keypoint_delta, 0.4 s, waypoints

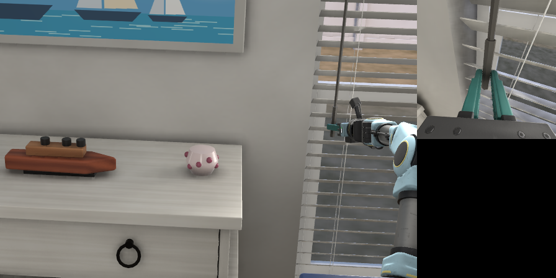R 416 646 1862, -27 27 92, 96 0 28, 15. Camera 2001, 1 35 94, 100 -3 0

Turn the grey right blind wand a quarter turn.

R530501514457501471423501473
